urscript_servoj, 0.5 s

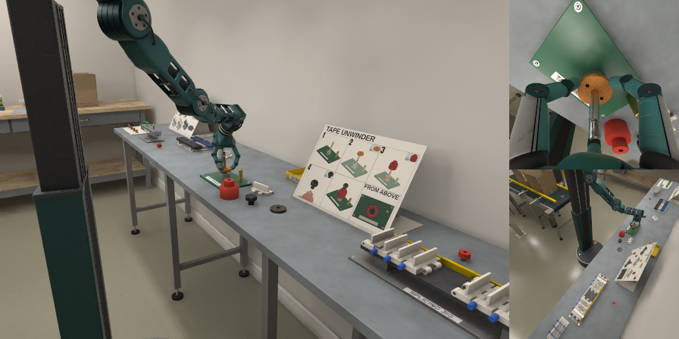R joints -39 40 41 41 -77 92, 431 376 62, -1 0 -100, 49 -87 0, 50, tips 0 -33 152, 30 17 152, -29 17 152. Torso joints 833. Base. Camera 55 -1075 517, 32 90 -30, 94 -33 0
servoj([-0.6825, 0.6969, 0.7187, 0.7080, -1.3476, 1.6059])
rq_move(168)
set_thumb([0.000, -0.033, 0.152])
set_index([0.030, 0.017, 0.152])
set_middle([-0.029, 0.017, 0.152])
set_torso([0.833])
set_base([0.000, 0.000, 0.0000])

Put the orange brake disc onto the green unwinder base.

servoj([-0.6841, 0.7358, 0.5849, 0.7248, -1.2728, 1.5404])
rq_move(194)
set_thumb([-0.001, -0.009, 0.143])
set_index([0.002, 0.005, 0.140])
set_middle([0.000, -0.004, 0.136])
set_base([0.000, 0.000, 0.0002])
